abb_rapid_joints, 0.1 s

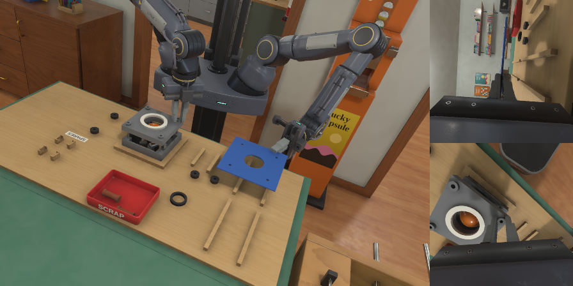R joints 3 49 42 90 -51 71 23, 482 -40 109, 0 0 -100, -55 84 0, 15. L joints 50 47 15 118 -76 -65 86, 513 257 97, 85 -52 0, 0 0 -100, 4. Torso joints 537. Base. Camera 1283 116 634, -81 -3 -59, -17 97 18
T_ROB_R: MoveAbsJ [2.9,49.2,41.5,90.0,-50.9,71.3,23.4], vmax, fine, tool0;
T_ROB_R: g_MoveTo 15.1;
T_ROB_L: MoveAbsJ [50.5,47.0,14.8,117.7,-75.7,-64.8,85.6], vmax, fine, tool0;
T_ROB_L: g_MoveTo 3.5;
Set_torso [537.2];
Set_base [0.0,0.0,0.0];

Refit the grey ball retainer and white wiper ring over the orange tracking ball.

T_ROB_R: MoveAbsJ [2.9,49.7,41.1,90.3,-51.4,70.7,23.7], vmax, fine, tool0;
T_ROB_R: g_MoveTo 0.2;
T_ROB_L: MoveAbsJ [50.5,47.1,14.8,117.6,-75.7,-65.0,85.5], vmax, fine, tool0;
T_ROB_L: g_MoveTo 0.0;
